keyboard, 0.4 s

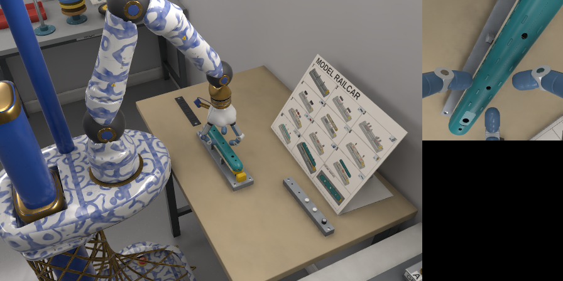R 9 870 960, 3 100 1, 91 -3 41, 47, tips 0 -32 133, 27 16 133, -28 16 133. Base. Camera 950, -2 67 74, 100 3 0

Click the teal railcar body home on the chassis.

> a13 f5 s5 j1 x6 thumb 0 3 0 index -1 -1 0 middle 2 -1 0
